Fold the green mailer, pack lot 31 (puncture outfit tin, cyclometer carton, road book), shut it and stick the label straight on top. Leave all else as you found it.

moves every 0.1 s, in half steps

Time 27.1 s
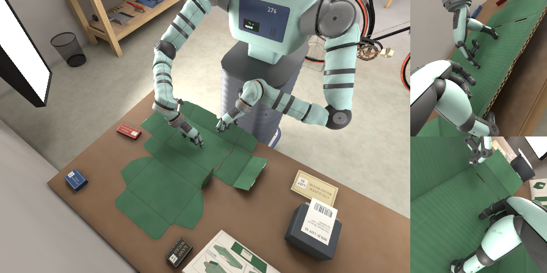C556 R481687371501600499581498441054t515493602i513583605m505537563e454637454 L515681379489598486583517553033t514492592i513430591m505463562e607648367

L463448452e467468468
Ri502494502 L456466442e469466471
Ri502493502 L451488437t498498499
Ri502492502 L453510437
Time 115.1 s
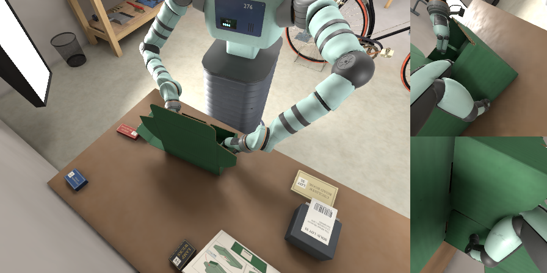C556 R460680370452544424586503448000t515528591i517539590m505539551e430652479 L518686355489599496588507453010t512469602i518447603m503446603e591595359

L498500499510502515500
L501494498510502517500
L501488498509502519500
L501484498509502519500t504475488i499516494m501507497
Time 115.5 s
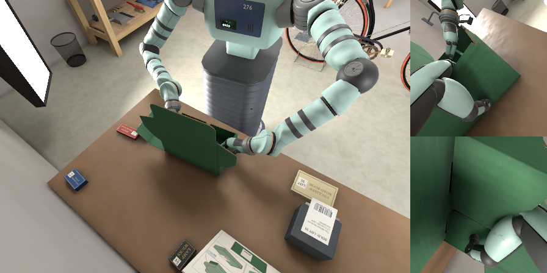C556 R460680370452544424586503448000t515528591i517539590m505539551e430652480 L518685355479598502586520453011t513470602i518447604m503446604e597600360

L499486498
L498492499t503475488i498518493m501509497
hold
hold
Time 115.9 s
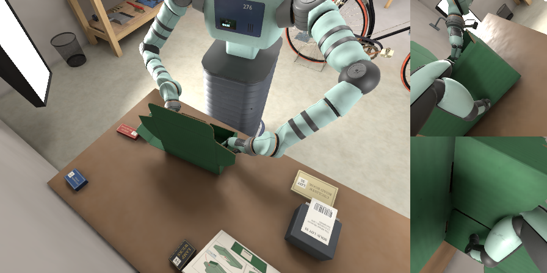C556 R460680370452544424586503448000t515528591i517539590m505539551e430652480 L518684355475597504585524453010t513469602i517448604m504447604e599601361

hold
hold
hold
L498498499498500499500
L498500499496500493500
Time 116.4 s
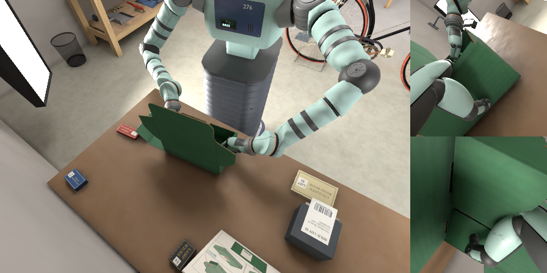C556 R460680370452544424586503448000t515528591i517539590m505539551e430652480 L518684355477597503585521453009t512469602i516448604m504447604e599601361

L496500501496500491500
L496500501494498490500
L496502501493498490500
L494504500493500488500
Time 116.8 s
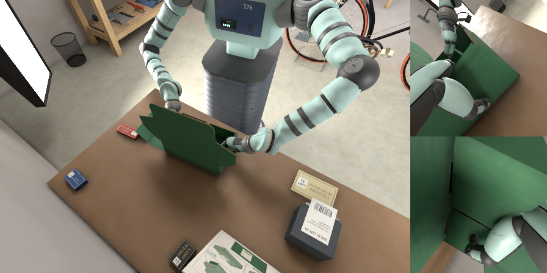C556 R460680370452544424585503448000t515528591i517539590m505539551e430652480 L518685355485599499587513452008t512468602i516448604m504448604e595597360

L494504500494500486500
L494502500493498488500
L496508501
L496514501i501515494m500505498
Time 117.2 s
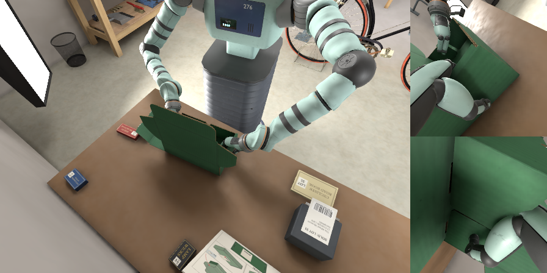C556 R460680370452544424585504448000t515528591i517539590m505539551e430652479 L518686355491599495588506453007t512469603i516450603m504449603e590593359

L496520499501500498500
L496526499
L498526499
hold
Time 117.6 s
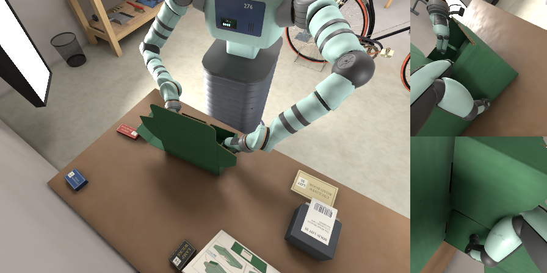C556 R460680370452544424585504448000t515528591i517539590m505539551e430651479 L518686355491599495588505453006t512468602i517450603m504449603e590594359

L496524501
hold
hold
L498516499505502505500
L498508499509502513500
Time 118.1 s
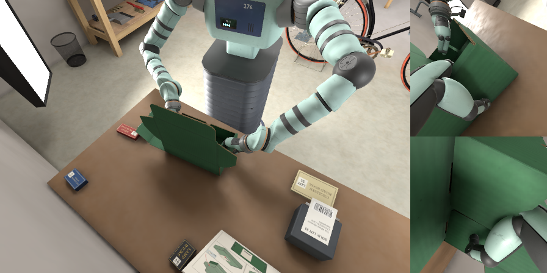C556 R460680370452544424586503448000t515528591i517539590m505539551e430651479 L518686355488599497588509453007t512469602i517450603m504449603e591595359

L498502499510502515500
L501494498510502517500
L501488498510502517500
L499484498508502517500
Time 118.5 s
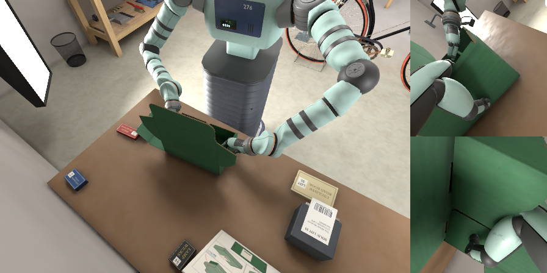C556 R460680370452544424585504448000t515528591i517539590m505539551e430652480 L518684355477597503585522452007t513468602i517449604m504449604e598600361

L498488499505500512500m500506497
L498492499
hold
hold
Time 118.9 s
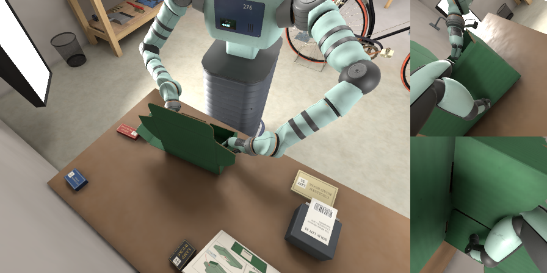C556 R460680370452544424586503448000t515528591i517539590m505539551e430652480 L518684355475597504585523453007t513469603i517450604m504449604e599601361

hold
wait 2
L498498499500502500500
L498500501498500493500
L496500501496500491500
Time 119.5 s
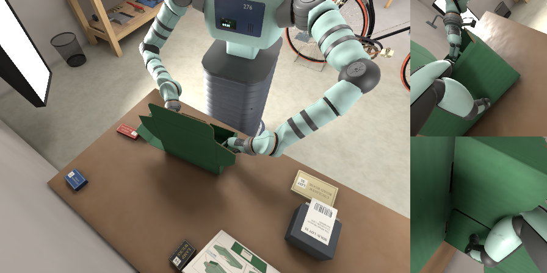C556 R460680370452544424586503448000t515528591i517539590m505539551e430652480 L518684355479598502586520453006t513468602i517450604m504449604e598599361

L496502501496500491500
L495502503494500490500
L493502502493500488500t503475488i500517493m500508497
L493504502493498488500
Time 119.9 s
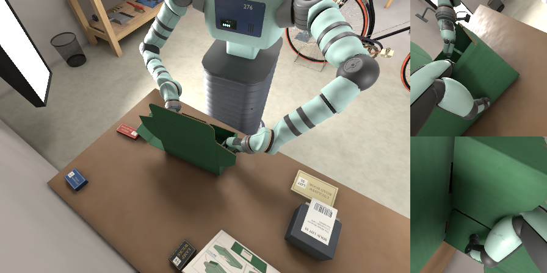C556 R460680370452544424585504448000t515528591i517539590m505539551e430652480 L518685355486599498587511452006t513468602i517450604m504449604e594595360

L493504502493498488500
L496508501t503473487
L498514501
L498520501
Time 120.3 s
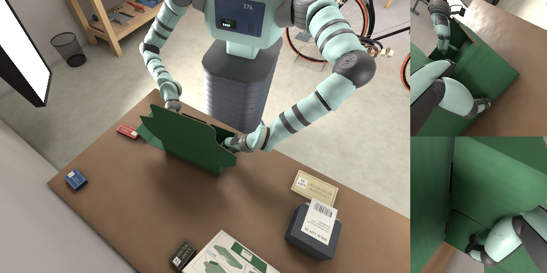C556 R460680370452544424585504448000t515528591i517539590m505539551e430652479 L518686355491599495588506453004t513468603i518452604m504451603e591593359

L498526501
L498526501
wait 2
Rt501511494i501494495m500500501
Rt501500500i500499500
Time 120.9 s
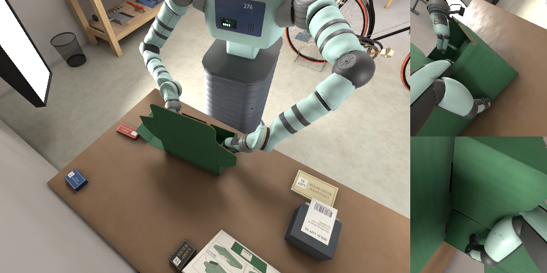C556 R460680370452544424585504448000t515528591i517539590m505539551e430651479 L518686355491599495588506453003t513468603i518453603m504452603e590594359

Rt500499500i500501500
Rt501498500i500502501
Rt501498500i500503501m500500501
Ri499504501
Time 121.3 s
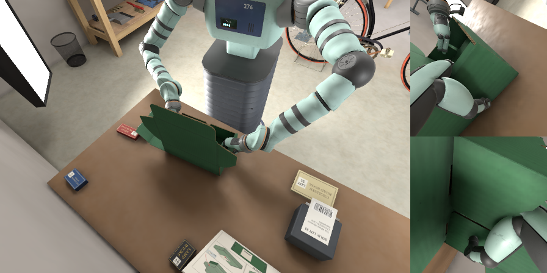C556 R461680370453545424586504448002t515525592i517541591m505539550e429651479 L518686355491599495588506453003t513468603i518453603m504452603e590594359

Rt500494499i498512501m501499504
Rt499488498i498516500m501497508
Rt498482499i498519500m501498512
Rt497480502i497519500
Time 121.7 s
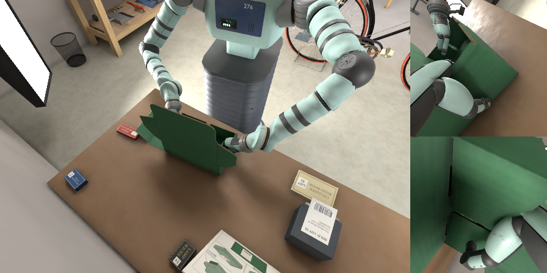C556 R461680370453545424586504449020t514514591i515556592m505536552e429651479 L518686355491599494588506453003t513468603i518453603m504452603e590594359

Rt498476507i498519506m500501516
Rt497474509i499518513m500502515 L496524501
Rt498477503i500517512m500502515
Rt497487499m500503515
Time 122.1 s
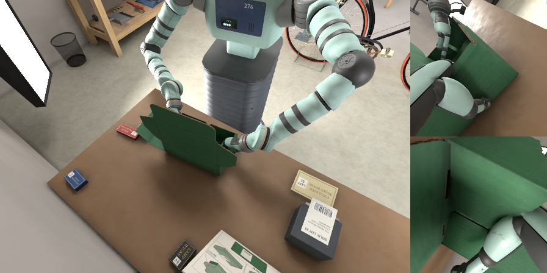C556 R462679371453543423586503449061t511485601i512582604m505536558e430652480 L518686355491599494588506453003t512468603i518453603m504452603e590594359

Rt501498499
Rt502503501m500504513
Rt503506503m500503513
Rt499507503
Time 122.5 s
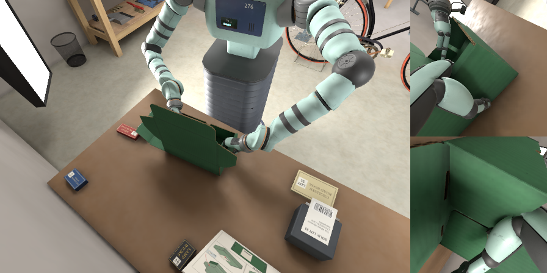C556 R462679371453542422586502449066t512483599i513585605m506537562e431653481 L518686355491599494588506453003t512468603i518453603m504452603e590594359

Rt504507503
Rt504507503m499502511
Rt505505502
Rt498504501
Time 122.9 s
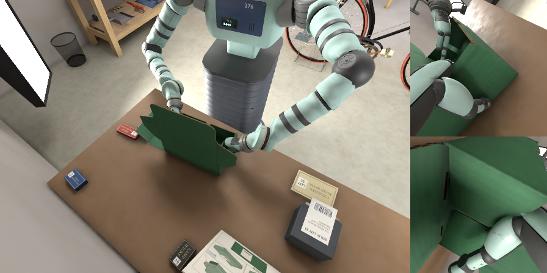C556 R462679371453541422586502449057t516491603i513585605m505538564e431653481 L518686355491599494588506453003t512468603i518453603m504452603e590594359

Rt500502500
Rt498501500m499501509
R479516492509500496500t501500500
R481492495529498485500t499500500m500500508
R486468498542498476500t501499500m500500506
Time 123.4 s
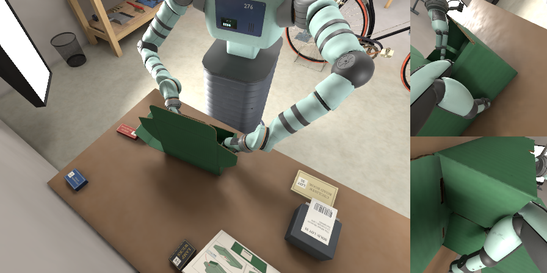C556 R461679372455548425586502449056t515493603i513585605m505538568e425647478 L518686355491599494588505453003t512468603i518452603m504452603e590594359

R495450503545496473500t500498500m500498500
R500444508547496472500t500499501m500498495e448398448
R500446506549496472500t498501501m500499493e460402449
R516454494545496473500m500499494
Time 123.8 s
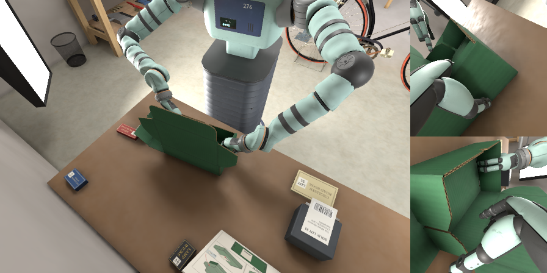C556 R461668374472581449588501453057t514491604i513585605m505536568e414626466 L518686355491599495588505453003t513468603i518453603m504452602e590594359

R545464473538498477500m500500496
R569476455530498483500m500500497
R580488445520498489500
R585494443512500493500
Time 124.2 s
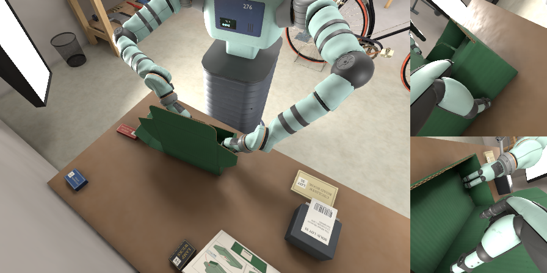C556 R475663366484594469589500454055t513493604i513585605m505536563e419620448 L518686355491599495588505453003t513468603i518453603m504452602e590593359

R587496441512500493500
R587498441512500493500
R587498441510500493500
R587502441510500493500
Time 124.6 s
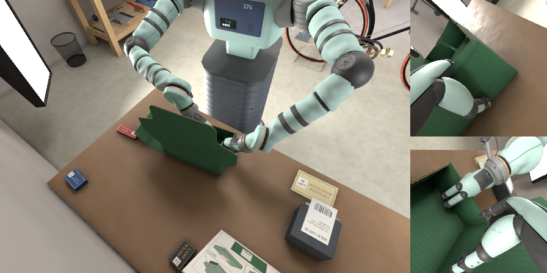C556 R495662353489597478589500454055t513493604i513585605m505536563e435619430 L518686355491599495588505453003t513468603i518453603m504452602e590593359

R585508443510500494500
R564532456507502496500
R534572476503502497500
R511578491501500498500
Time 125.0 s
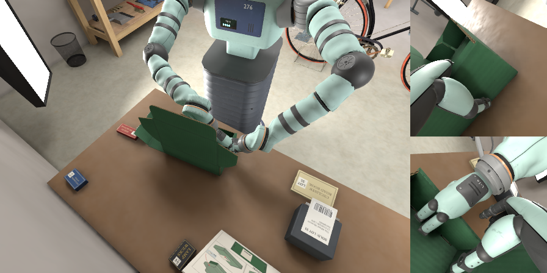C556 R510670344492598485589500454055t513493604i513585605m505536563e453621421 L518686355491599495588505453003t513468603i518453603m504452603e590593359

R499552498
R496532499
R494534500
R493534502m500501503
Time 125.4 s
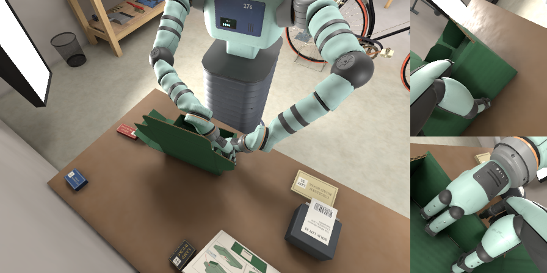C556 R511676343493598484589499454055t513493604i513585605m505537556e456624421 L518686355491599495588505453003t513468603i518452603m504452603e590594359

hold
Rm501500507
Rm501499509
Rm500499510
Rm500499511
Rm500499512
Rm500499513 Lt502486494i499507497m500502499
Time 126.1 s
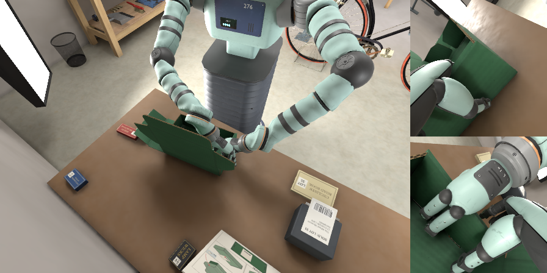C556 R511677343493598484589499454056t513493604i513585605m506537555e457624421 L518687355491599495588505453003t513468603i518452603m504452603e590594359

Rm500500513 Lt500499500i500501500m500501500
Rm500500514 Lt500501500i500499500m500499500
Rm499501514 Lt500501500i500498500m500498500
Rm499502514 Lt500500499i500497500m500497500
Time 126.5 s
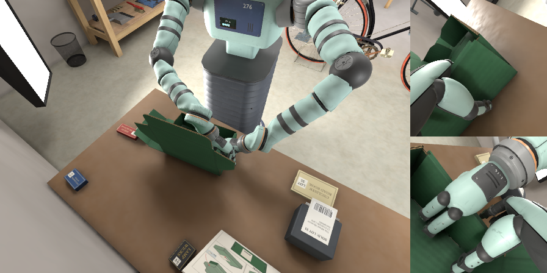C556 R510676344493598483589499454055t513493604i513585605m506536558e456625421 L517687355491599495588505453008t513472604i518452603m504451603e589594359

Rm499502514 Lt500501499i500495501m500496500
Rm499502515 Lt500510500i500486502m500490501
R493532502m499503515 Lt500515501i500480503m500488502
Rm499504515 Li500477503
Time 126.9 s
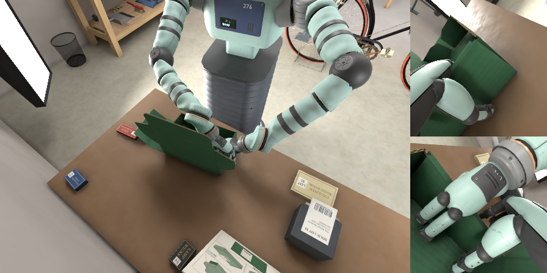C556 R510676344493598483589498454054t513493604i513585605m506534560e456625421 L517687355491599495588505453026t513480604i518445603m504440604e589595359

Lt500510501i500477502
Rm499505515 Lt500508501i500479501
Li500481500
Rm499506515
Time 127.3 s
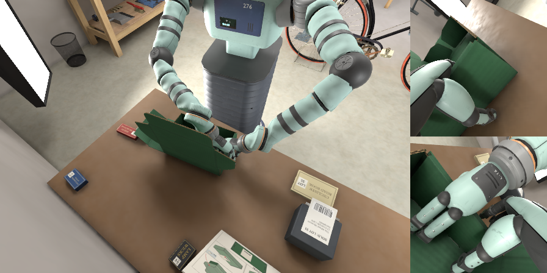C556 R510676344493598483589498454054t513493604i513585605m505534561e456625421 L517687355491599495588505453043t512485604i518423605m504437605e590595359

Li500501500
Lt501505500i500512501
Li500514501m500499501
R496518501 L505512497i500512501
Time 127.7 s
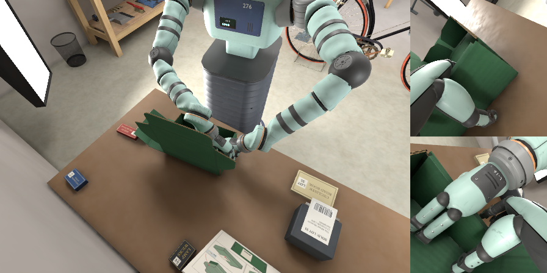C556 R510676344493598483589498454055t513493604i513585605m506535563e456625422 L517687355491599495588505453043t512487604i518427605m504437605e589594359

R496488501m499506513 L507502496t501503501i500513500
R497460497m499505512 L507494496i500514500
R501436498m499506506 L506486500t500498501i500511499
R500440506m500500494 L505482505t500496500i500505499
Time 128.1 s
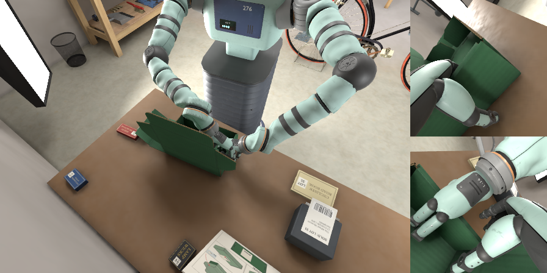C556 R510667343492598484589500454058t513493604i513585605m504541575e453620420 L518685354491599495588506453038t513489605i518441605m504436606e591593359

R499468510m500497492 Li500498500
Rm501495489 Lt500497499i500496500
Rm501496495
Rm500498495 L500500500i500498500
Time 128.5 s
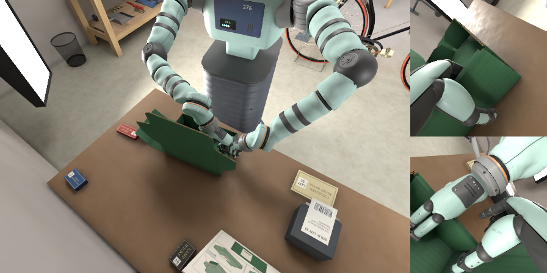C556 R510664344492598484589500454055t513493604i513585605m505537565e452619420 L518685355491599495588505453036t513485604i518437605m504436606e591591359

hold
Rm500500498
L501498502
R496500505
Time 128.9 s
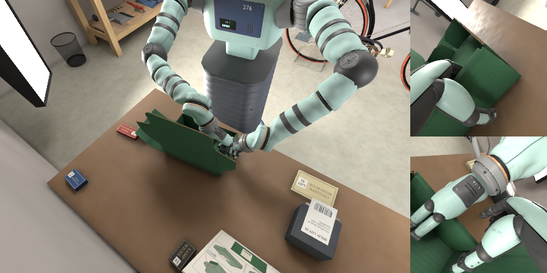C556 R510665344492598484589500454055t513493604i513585605m505536562e452619420 L518685354491599495588505453036t513485604i518437605m504436606e591591359

hold
L499500502
hold
R494496507t500504500i500498500
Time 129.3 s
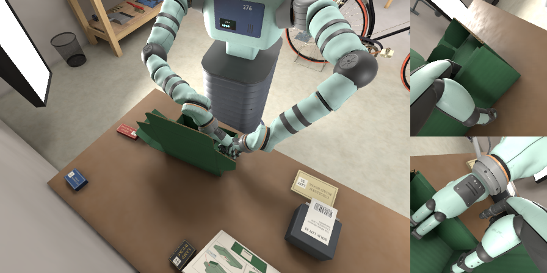C556 R509665344492598485589500454055t513493604i513585605m505536562e451619420 L518685354491599495588505453036t513485604i518437605m504436606e591592359

R461492527501502496500t500507498i500492496
R426490548502504492500t500511492i500489490 L499500502
R409490558503504490500t500512487i500488486 L499502502
R405490557503504490500t501509494i500496498 L499502502
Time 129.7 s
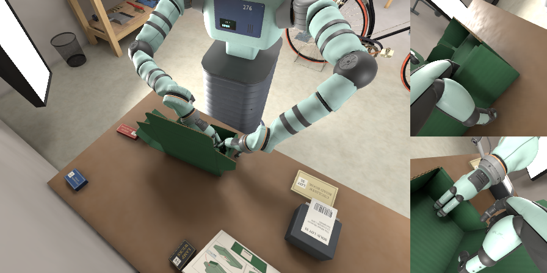C556 R493663353497599486587495451034t513507596i513571595m505536562e437620429 L518685354491600495588505453036t513485604i518437605m504436606e591592359

R407490557504504493500t500511497i501491499m500500498 L501502502
R409490558504504493500t499500497i500499497m500501500 L501502502
R409490558505504491500t499502499i500497498m500500499 L502502501500498500500
R410490556505506491500t500508499i501492498m500500498 L502502501
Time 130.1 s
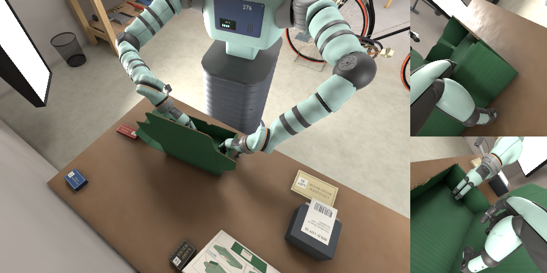C556 R474661366503599488585491448029t513511594i513568594m505537561e422621445 L518686354491600495588505453036t513485604i518437605m504436606e591593359

R410490556505506491500t500498498i500502498m500500501
R409490558505504491500t500501499i500499498m500500501 L499502502
R407488557504504493500t500495497i499505497m500500502 L502502501
R410488556504504493500t500496498i499504499 L502502501
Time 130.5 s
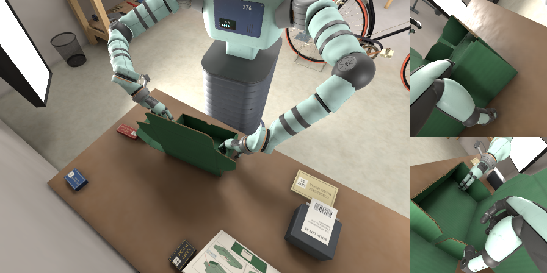C556 R453659378509599490582487445027t513512592i513567592m505537562e412619462 L518687354491600495588505453036t513485604i518437605m504436606e591593359

R410490556505504491500 L502504501
R410492554503504490500 L502504501
R418510550502504492500e486490550 L504506499i500499501
R430534543504504495500 L504508499
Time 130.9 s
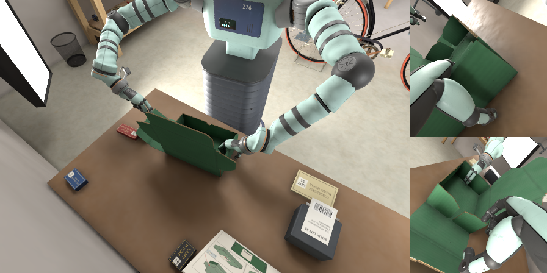C556 R434660389515598491580483442032t513509591i513570592m505537562e407616476 L518687354491599495588506453036t513485604i517437605m504436606e591594359

R460566524 L504510499501498498500
R490592507
R500602500 L504514499i501498500
R502596499 L505514497498500499500
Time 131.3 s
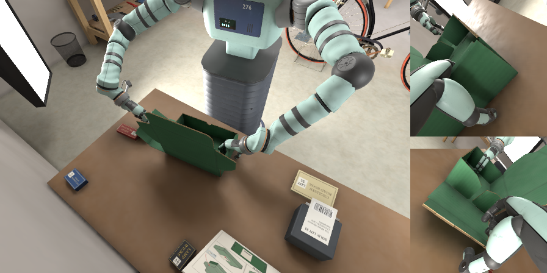C556 R431681392516598492579482441032t513509591i513570592m505537562e410625477 L518687354491600496589506454036t513485604i518437605m504436606e591594359

R502556499
R502516499 L504514499
hold
Li500498501
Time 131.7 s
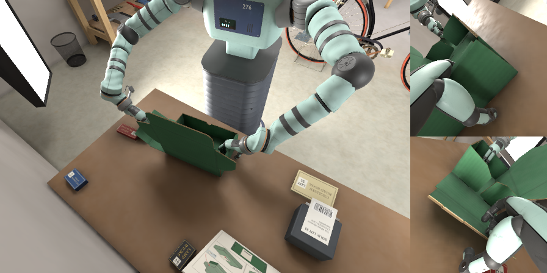C556 R431686392515598492579483441032t513509591i513570592m505537562e413629476 L518687354491599495589506454036t513485604i518437605m504436606e591594359

Lt499501501
Lm499500499
R502496499
R504494495 Lt498501501
Li500498501
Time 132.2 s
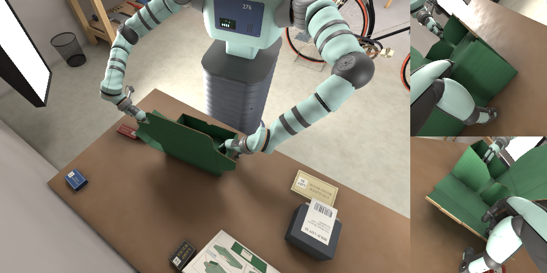C556 R431685391515598492579483441032t513509591i513570592m505537562e413629476 L518687354491600495589505454035t513484605i518436605m503436605e591594359

hold
Lt498502500m501500501
hold
R507498496 Li499498501
R529496487 Lt498503499
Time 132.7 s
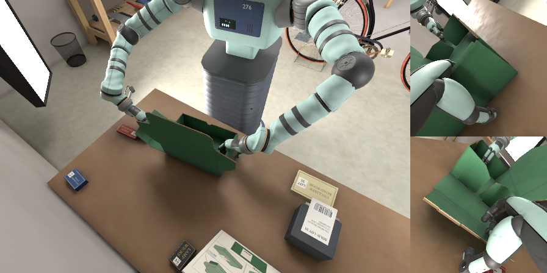C556 R432685390515598492579483441032t513509591i513570592m505537562e413629475 L518687354491600495589506454035t513484605i518437605m504436606e591594359

R547494480
R553492475
R555492474 Lt501500500
R557494474 Lt501499500i500497501
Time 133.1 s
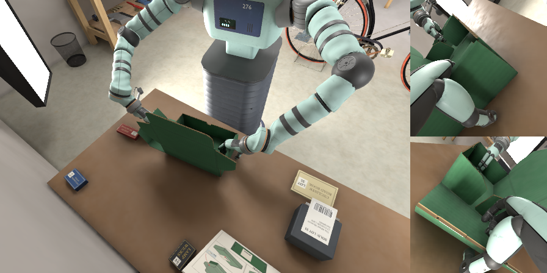C556 R443682386515599492579483441032t512508591i513570592m505537562e414630472 L518687354491599496589506454037t512487604i517437605m504436606e591595359

R555500476501500498500t500501500
R537500479
R517484490
R514464494t500501500e491478493 Lt500499500
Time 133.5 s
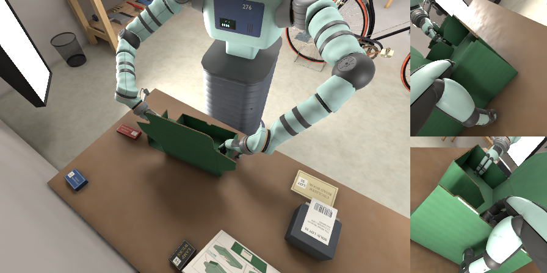C556 R450681383515598492579483441033t512507591i513570592m505537563e415630468 L518687354491599496589506454037t512486604i518437606m504436606e591595359

R519450491 Li500496500
R527446487t501503500
R532448484500500500500t501504499
R539454480503500505500m500499498
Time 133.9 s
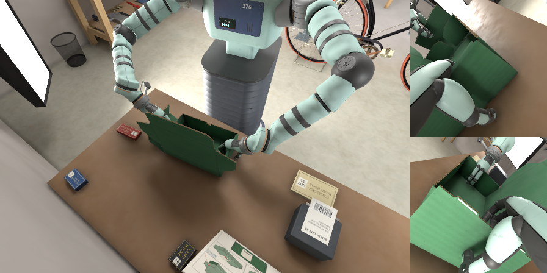C556 R454670380514599493580484441035t512506592i513570592m505538564e413624466 L518687354491599495589506454036t512485604i518437605m504436606e591595359

R546462477506500510500t501505499 Li500496501
R551470475508502517500t501505499m500498498 Lt501500500
R544478477508502517500t501505499m500498498
R505480497496500491500 Lt501500501
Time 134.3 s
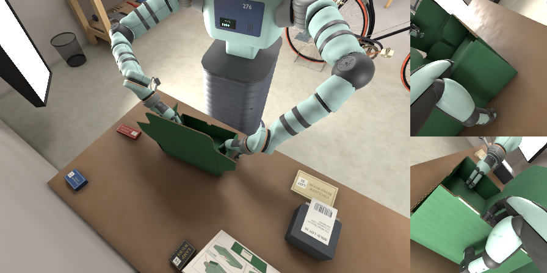C556 R463664376505600497581495441031t513510591i513570592m505537562e414618456 L519687354491599496589506454036t513485604i518436605m504436606e591594359

R461480520481498464500t501503499
R436482536471494456500
R427480544464488465500
R420482550460480479500t500499500m500500501
